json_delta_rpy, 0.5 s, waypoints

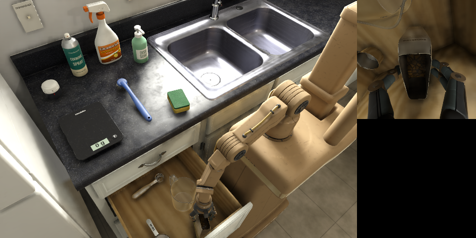R 364 22 145, 6 15 -99, -91 40 0, 54, tips 0 -34 122, 10 34 123, -10 34 123. Camera 656 240 1224, -37 -51 -78, -82 58 1

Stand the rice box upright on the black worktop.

{"arm": {"position": {"x": 0.4, "y": -0.2, "z": -4.2}, "rotation": {"roll": 0.0, "pitch": -0.2, "yaw": -0.1}, "grip": 0.41, "thumb": {"thumb_x": 0.0, "thumb_y": 2.9, "thumb_z": 0.7}, "index": {"index_x": 0.0, "index_y": -7.6, "index_z": 0.1}, "middle": {"middle_x": 0.0, "middle_y": -7.6, "middle_z": 0.1}}}
